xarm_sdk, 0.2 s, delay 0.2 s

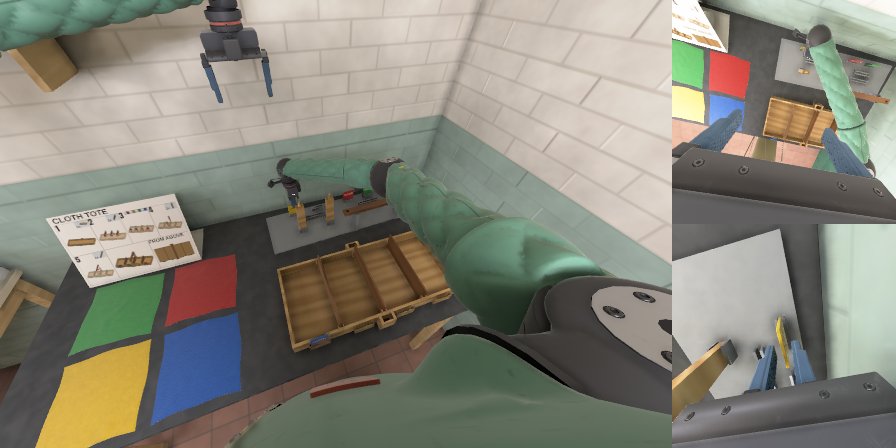R 985 -111 86, 0 0 -100, 100 2 0, 22. L 797 -25 658, 0 0 -100, 0 -100 0, 110. Base. Head -20 48. Camera 145 -27 863, 62 -23 -75, -34 -94 0
right.set_servo_cartesian([985.5, -111.0, 86.4, -179.8, -0.1, 91.0])
right.set_gripper_position(168)
left.set_servo_cartesian([796.6, -25.3, 657.9, -179.9, 0.1, 0.0])
left.set_gripper_position(850)
base.move(0.0, 0.0, 0.0)
head.move(-20.1, 48.0)

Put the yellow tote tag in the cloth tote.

right.set_servo_cartesian([984.7, -110.0, 72.6, -180.0, -0.1, 91.1])
left.set_servo_cartesian([796.5, -25.3, 658.0, -179.9, 0.1, 0.0])
